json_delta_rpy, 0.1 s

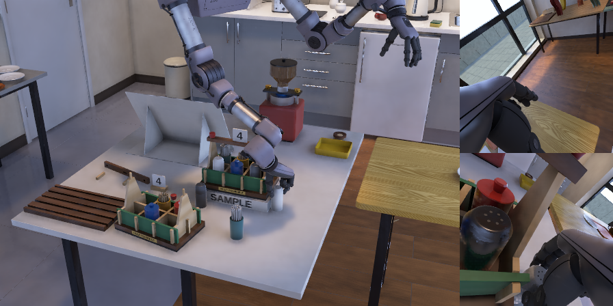R 443 -107 69, 0 0 -100, 7 100 0, 33, tips 15 22 124, 23 70 125, 5 69 125, -11 40 64, -27 38 58. L 573 328 477, -9 -16 -98, -98 16 7, 96, tips 15 12 123, 26 -105 124, 5 -106 125, -16 -106 122, -40 -102 103. Base. Camera 1451 -1248 966, -66 60 -44, 68 74 -1

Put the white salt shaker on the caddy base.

{"right": {"position": {"x": 0.5, "y": -0.2, "z": 5.5}, "grip": 0.19, "index": {"index_x": -0.5, "index_y": -1.1, "index_z": -0.1}, "middle": {"middle_x": 0.0, "middle_y": -1.8, "middle_z": -0.6}, "ring": {"ring_x": 0.0, "ring_y": 0.0, "ring_z": -1.7}, "little": {"little_x": 0.0, "little_y": 0.0, "little_z": -1.3}}}
